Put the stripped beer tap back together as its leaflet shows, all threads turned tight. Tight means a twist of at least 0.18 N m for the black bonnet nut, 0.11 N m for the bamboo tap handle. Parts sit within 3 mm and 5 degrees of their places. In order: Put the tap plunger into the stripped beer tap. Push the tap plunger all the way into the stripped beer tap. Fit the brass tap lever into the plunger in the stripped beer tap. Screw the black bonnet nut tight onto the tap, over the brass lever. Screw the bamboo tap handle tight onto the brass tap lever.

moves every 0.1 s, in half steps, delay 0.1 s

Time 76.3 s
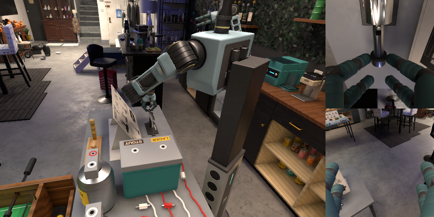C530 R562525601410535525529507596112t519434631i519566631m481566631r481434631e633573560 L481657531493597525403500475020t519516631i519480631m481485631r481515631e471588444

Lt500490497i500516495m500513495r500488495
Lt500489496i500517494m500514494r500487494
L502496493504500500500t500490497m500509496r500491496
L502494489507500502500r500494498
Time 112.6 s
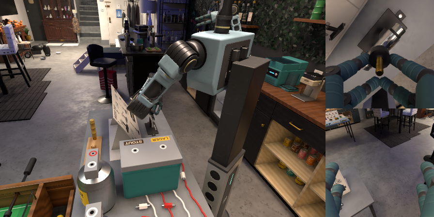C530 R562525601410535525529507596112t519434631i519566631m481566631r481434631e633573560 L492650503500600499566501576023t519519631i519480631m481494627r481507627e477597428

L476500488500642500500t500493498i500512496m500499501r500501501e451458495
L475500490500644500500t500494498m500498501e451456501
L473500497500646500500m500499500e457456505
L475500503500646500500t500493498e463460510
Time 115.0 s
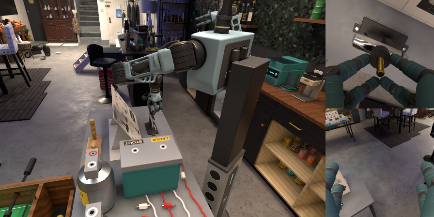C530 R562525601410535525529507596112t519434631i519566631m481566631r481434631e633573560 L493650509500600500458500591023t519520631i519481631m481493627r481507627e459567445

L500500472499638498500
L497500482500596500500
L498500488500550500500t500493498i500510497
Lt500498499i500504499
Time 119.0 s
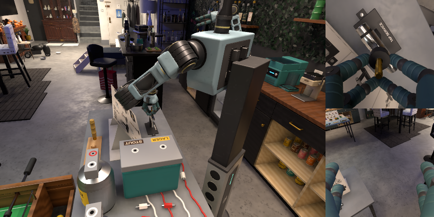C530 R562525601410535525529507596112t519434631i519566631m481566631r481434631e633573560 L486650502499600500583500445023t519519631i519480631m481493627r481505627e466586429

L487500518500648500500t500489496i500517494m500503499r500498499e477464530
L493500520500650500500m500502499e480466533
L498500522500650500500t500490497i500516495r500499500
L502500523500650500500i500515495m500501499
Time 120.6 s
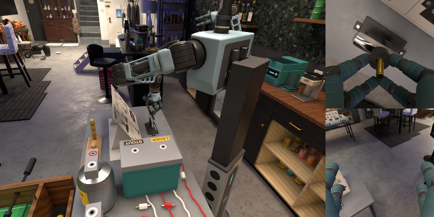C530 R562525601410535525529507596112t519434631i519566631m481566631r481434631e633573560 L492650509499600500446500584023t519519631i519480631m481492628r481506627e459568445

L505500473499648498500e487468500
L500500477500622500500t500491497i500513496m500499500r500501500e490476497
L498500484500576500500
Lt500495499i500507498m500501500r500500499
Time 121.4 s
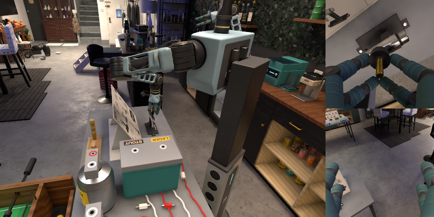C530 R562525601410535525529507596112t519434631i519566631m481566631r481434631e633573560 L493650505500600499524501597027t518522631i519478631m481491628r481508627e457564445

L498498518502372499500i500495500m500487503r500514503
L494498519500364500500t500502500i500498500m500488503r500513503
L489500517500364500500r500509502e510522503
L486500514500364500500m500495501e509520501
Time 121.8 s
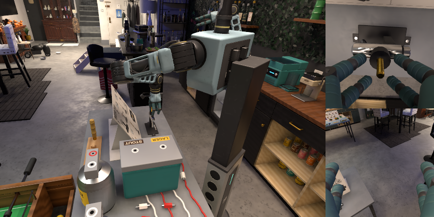C530 R562525601410535525529507596112t519434631i519566631m481566631r481434631e633573560 L492650509500600499451501587037t518527631i519473631m481478631r481522630e459569445

L483500511500364500500e507520495
L481500507500362500500e507522491
L479500501501362502500r500501500e506522487
L478498498501362502500e505520485
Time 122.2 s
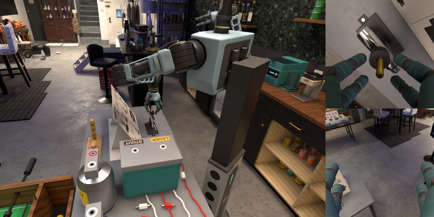C530 R562525601410535525529507596112t519434631i519566631m481566631r481434631e633573560 L489650511501600500403501525037t519527631i519474631m481474631r481525631e460572444

L478498493500364500500e504520482
L479500491500364500500e505520479
L482500486500364500500e505520474
L485500482500362500500e505520473
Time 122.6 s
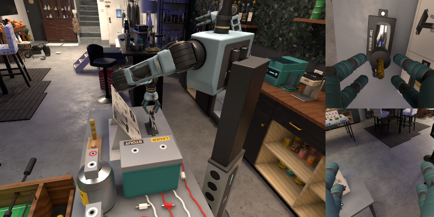C530 R562525601410535525529507596112t519434631i519566631m481566631r481434631e633573560 L486650510500600500415500447037t519527631i519474631m481474631r481526631e461576440

L488500479501362502500
L491500476501362502500
L497498475501364502500
L501500474500364500500
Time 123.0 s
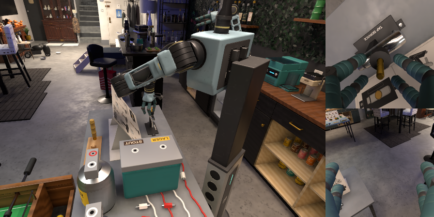C530 R562525601410535525529507596112t519434631i519566631m481566631r481434631e633573560 L484650507500600500481500402037t519527631i519474631m481474631r481526631e462580435

L505500474500362500500
L509500478500362500500e514524475
L514500480500362500500e516524479
L515500484500364500500
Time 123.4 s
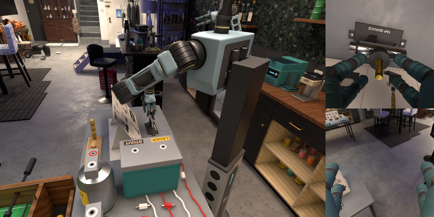C530 R562525601410535525529507596112t519434631i519566631m481566631r481434631e633573560 L484650504500600500559500419037t519527631i519474631m481474631r481526631e464584430

L518500487500364500500
L517500489500388500500t500494500i500506500m500505500r500495500
L512502491501430502500
Lt500494500i500506500m500505500r500495500
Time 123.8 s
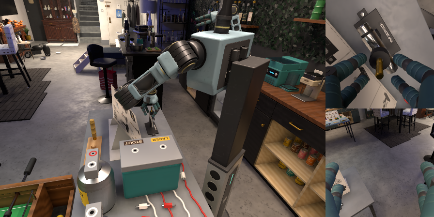C530 R562525601410535525529507596112t519434631i519566631m481566631r481434631e633573560 L487650502500600500598500480031t519524631i519476632m481476631r481524631e468589428

Lt500494500i500506500m500505500r500495500
Lt500499500i500502500m500502500r500498500
Lt500494498i500510497m500508498r500493498
L499500498t500489495i500517493m500514494r500486494
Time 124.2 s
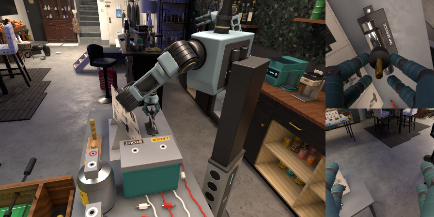C530 R562525601410535525529507596112t519434631i519566631m481566631r481434631e633573560 L488650502499600500599501487025t519520632i519479632m481481631r481519631e469589427

Lt500487495i500521491m500517493r500484493
L499498498500508500500t500489496i500519493m500511496r500489496
L494498500500548500500i500518493m500504498r500496498
L486498503500596500500m500502499r500498499
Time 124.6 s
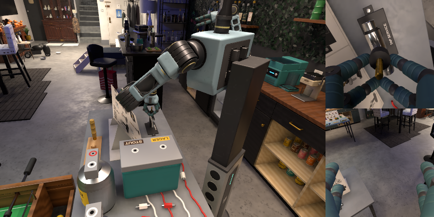C530 R562525601410535525529507596112t519434631i519566631m481566631r481434631e633573560 L487650502499600500599501484022t519519631i519481631m481494626r481507626e468589428

L481498507500632500500i500517493r500498499
L482500513499646498500i500516494m500501500r500499500e472462521
L485500516499648498500t500490497e474462527
L490498519500648500500e479464529
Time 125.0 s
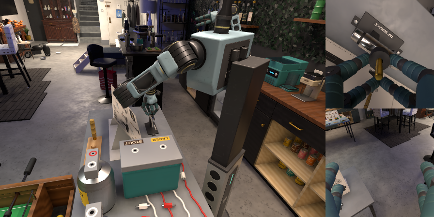C530 R561525601410535525529507596112t519434631i519566631m481566631r481434631e633573560 L484650503500600500562500421022t519519631i519480631m481493627r481507627e464583431

L495498521502648499500
L500498522500650500500
L506498521500650500500m500501499
L511498519500650500500i500515495
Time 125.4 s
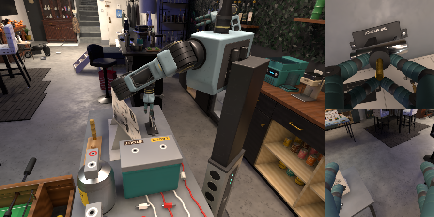C530 R561525601410535525529507596112t519434631i519566631m481566631r481434631e633573560 L483650507500600500478500402023t519519631i519480631m481493627r481507627e462578436

L515498516500650500500t500491497r500499500
L519498512500650500500e493474533
L522498509500650500500e494474530
L525500503500650500500e495476527
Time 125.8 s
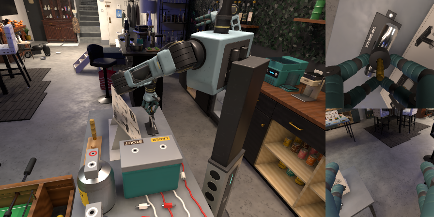C530 R562525601410535525529507596112t519434631i519566631m481566631r481434631e633573560 L486650511500600500410500456023t519519631i519480631m481493627r481507627e461574442

L525498497499650498500e496476523
L522498492499648498500e494476519
L523498487500648500500
L519500482500650500500
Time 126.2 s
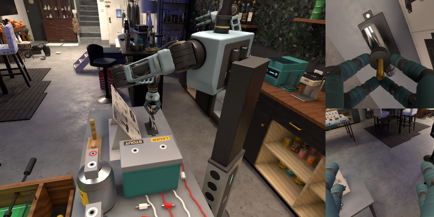C530 R562525601410535525529507596112t519434631i519566631m481566631r481434631e633573560 L490650511500600500409500541023t519520631i519481631m481493627r481507627e460570445

L516500479500650500500
L512498476500650500500
L507498474500650500500
L501500474500642500500
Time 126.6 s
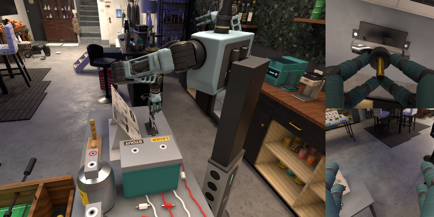C530 R562525601410535525529507596112t519434631i519566631m481566631r481434631e633573560 L493650508500600500475500597023t519520631i519481631m481493627r481507627e458566445

L499500481500600500500
L498498488500552500500t500492498i500512496e495484504
Lt500497499i500504499m500501500
L499496498500496500500t500501500i500499500m500499500r500501500
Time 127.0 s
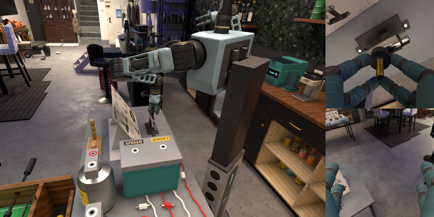C530 R562525601410535525529507596112t519434631i519566631m481566631r481434631e633573560 L493650505500600500529500596023t519520631i519480631m481493627r481507627e457563445

L502496506500452500500t500503500i500497500m500497500r500503500
L500498513500404500500t500505500i500495500m500495501r500506501
L498498518500368500500t500507500i500494500m500487503r500513503
L494500519500356500500t500503500i500496500m500486503r500513503
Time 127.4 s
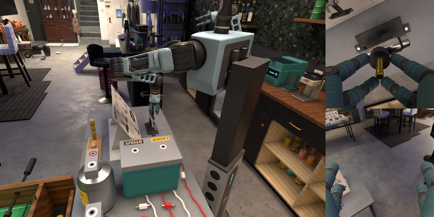C530 R562525601410535525529507596112t519434631i519566631m481566631r481434631e633573560 L493650507500600500496500600031t519524631i519476631m481489627r481511628e458566445

L490500519500352500500i500499500m500488503r500511503
L487500516500352500500m500492502r500507502e510522498
L481498511500350500500
L479498508501352502500r500503500
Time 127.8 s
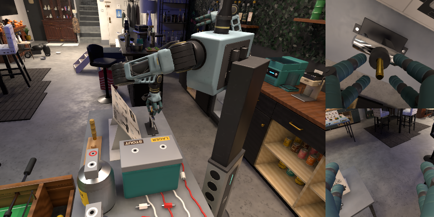C530 R562525601410535525529507596112t519434631i519566631m481566631r481434631e633573560 L491650510500600499421501561036t519526631i519474631m481476631r481524631e460570445

L477500502501350502500
L477500496501352502500m500499500
L478500491502350499500
L478500487500352500500e503520475
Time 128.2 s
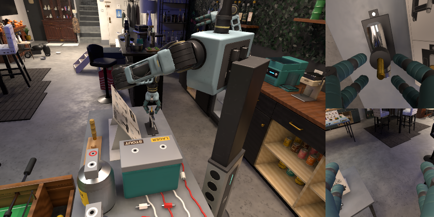C530 R562525601410535525529507596112t519434631i519566631m481566631r481434631e633573560 L487650511500600500403500477036t519526631i519474631m481475631r481526631e461575441

L480500482500352500500e503518473
L483498478501352502500e505520473
L490500474501350502500e505522468
L496500474500350500500
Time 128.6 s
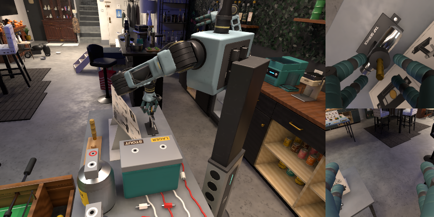C530 R562525601410535525529507596112t519434631i519566631m481566631r481434631e633573560 L484650508500600500456500410036t519526631i519474631m481474631r481526631e461578436

L501500474500350500500
L505498474500352500500
L510500475500352500500
L513500478500352500500
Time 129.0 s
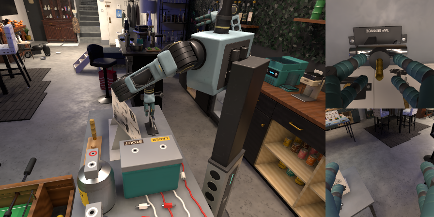C530 R562525601410535525529507596112t519434631i519566631m481566631r481434631e633573560 L484650504500600500542500409036t519526631i519474631m481474631r481526631e464583431

L517500483501350502500e523530481
L520500486501358502500t500495500i500506500m500505500r500495500
L516500492501400502500
L509502495500448500500t500495500i500506500m500505500
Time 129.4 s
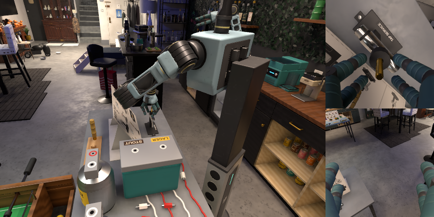C530 R562525601410535525529507596112t519434631i519566631m481566631r481434631e633573560 L487650502500600500596500472031t519524631i519477631m481476631r481524631e468588428

Lt500495500i500506500m500505500r500495500
Lt500495500i500501499m500505500r500495500
Lt500499500i500503499m500501500r500499500
Lt500494498i500511497m500507498r500493498
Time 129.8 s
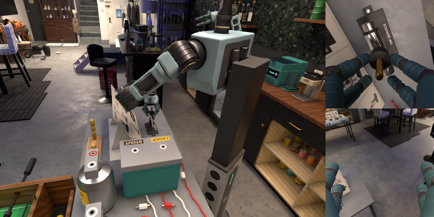C530 R562525601410535525529507596112t519434631i519566631m481566631r481434631e633573560 L488650502500600500599500486025t519520632i519479632m481482631r481518631e468589428

Lt500489495i500519493m500514494r500486494
Lt500487495i500523491m500517493r500483493
L497500497500522500500t500481492i500530485m500520489r500480489
L491498499500564500500t500479491i500533483m500517490r500483490
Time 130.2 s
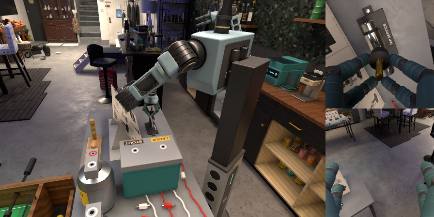C530 R562525601410535525529507596112t519434631i519566631m481566631r481434631e633573560 L487650502500600500599500485022t519519631i519480631m481494626r481506626e468589428

L484498504500602500500t500477490i500535482m500517490r500483490
L484498508500624500500
L485498510500630500500e475466520
L486498514502630499500
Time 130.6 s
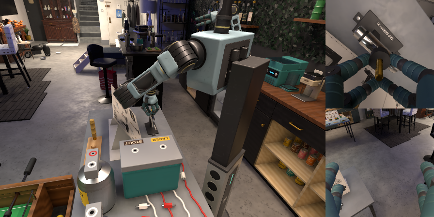C530 R561525601410535525529507596112t519434631i519566631m481566631r481434631e633573560 L485651503500600500574500433021t519519630i519481631m481495626r481506626e465584430

L491498516500630500500
L494498517500632500500
L499498520500632500500
L503500518499632498500
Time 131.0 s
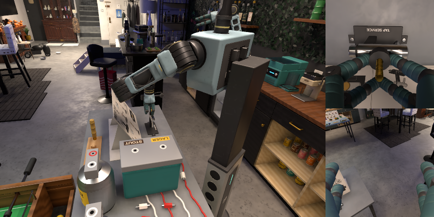C530 R562525601410535525529507596112t519434631i519566631m481566631r481434631e633573560 L483651506500600500506500400021t519519630i519481631m481495626r481506626e462580434

L507500519499632498500
L510498515500632500500e493476533
L514498514500630500500e492474531
L517498511500630500500e493476528
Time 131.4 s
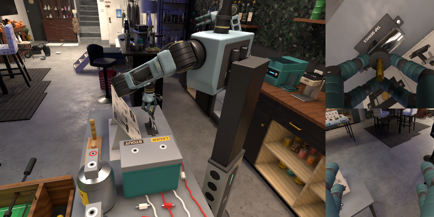C530 R561525601410535525529507596112t519434631i519566631m481566631r481434631e633573560 L485651509500600500434500425021t519519630i519481631m481495626r481506626e461576439

L520498507500630500500e497480525
L522498502500632500500e496480523
L519498499500608500500
L512498498500566500500
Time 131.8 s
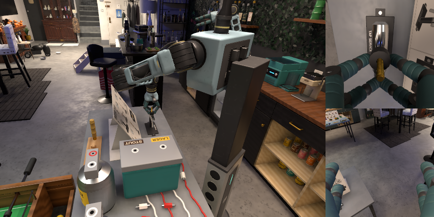C530 R561525601410535525529507596112t519434631i519566631m481566631r481434631e633573560 L488651511500600500400500492021t519519630i519481631m481495626r481506626e460573443

hold
hold
L501498497500502500500
hold
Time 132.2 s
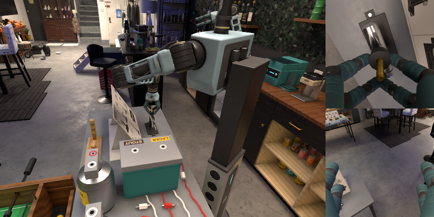C530 R561525601410535525529507596112t519434631i519566631m481566631r481434631e633573560 L489651511500600500401500512021t519519630i519481631m481495626r481506626e460572444

hold
L505498496500522500500
L509498495500544500500
L511498494500560500500
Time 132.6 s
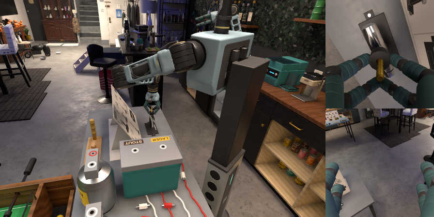C530 R562525601410535525529507596112t519434631i519566631m481566631r481434631e633573560 L489651511500600500403500523021t519519630i519481631m481495626r481506626e460572444

L511498494500564500500
L510498492500566500500
L510498492500566500500
L509498490500566500500
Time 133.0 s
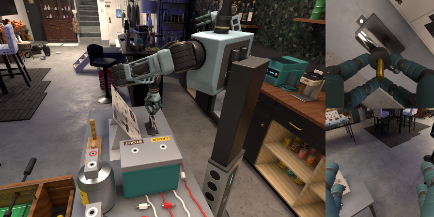C530 R562525601410535525529507596112t519434631i519566631m481566631r481434631e633573560 L491651510500600500419500558021t519519630i519481631m481495626r481506626e460570445

L509498490500566500500
L508498488500566500500
L508498486500568500500e495482504
L506498487500568500500
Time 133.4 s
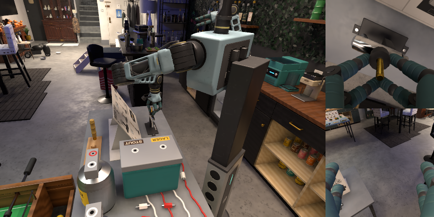C530 R562525601410535525529507596112t519434631i519566631m481566631r481434631e633573560 L492651509500600500447500585021t519519630i519481631m481495626r481506626e459568445

L506498487500564500500
L503498490500544500500
L502498493500524500500
hold
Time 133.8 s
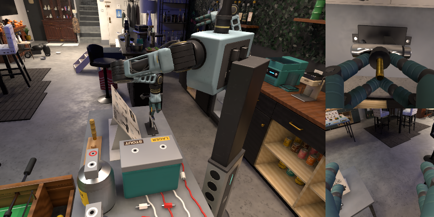C530 R562525601410535525529507596112t519434631i519566631m481566631r481434631e633573560 L493651508500600499473501596021t520519630i519481631m481495626r481506626e459567446

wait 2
Lt499483493i501527487m500513493r500487493
L500496496t500494498i500510497m500504498r500496498
Lt500501500i500499500m500499500r500501500
Lt500503500i500497500m500497500r500503500
Lt500504500i500495500m500496500r500504500
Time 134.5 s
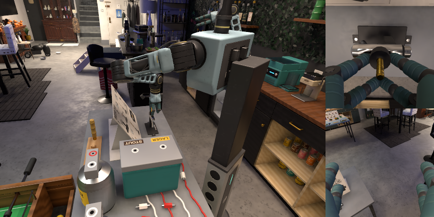C530 R562525601410535525529507596112t519434631i519566631m481566631r481434631e633573560 L493650507500600499474501597025t520521631i519479631m481493626r481507626e458566446

hold
Lm500496501r500504501
Lt499500500m500490503r500509503
L499488498t499502501i500498500m500487504r500513504
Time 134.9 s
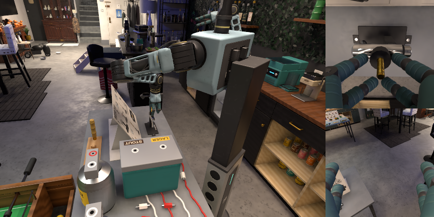C530 R562525601410535525529507596112t519434631i519566631m481566631r481434631e633573560 L493650507500600499475501597032t520524631i519475631m481489627r481511627e458566446

L499464498t499502500m500488503r500512503
L490442495504494500500t499502500m500491502r500509502
L472426489507482502500t499502500m500494501r500506501
L451418482517458504500i500499500m500496501
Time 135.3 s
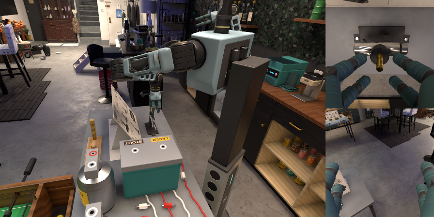C530 R562525601410535525529507596112t519434631i519566631m481566631r481434631e633573560 L492644507500600501473499596036t519526631i519474631m481476630r481524630e456563443

L431416475526428507500r500502501
L425420471536404506500
L427430472539390502500
L433438474538384499500
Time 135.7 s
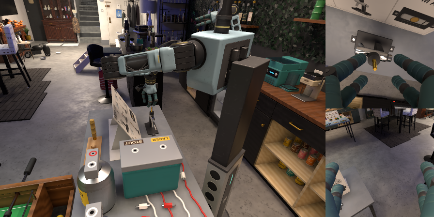C530 R561525601410535524529507596112t519434631i519566631m481566631r481434631e633573560 L481630504493599515436484575038t518527631i519473631m481473631r481527631e452558426

L438446476533382492500e499488428
L438448478529382487500e501488440
L438450478525382480500e503488450
L438450476523382476500e504486460
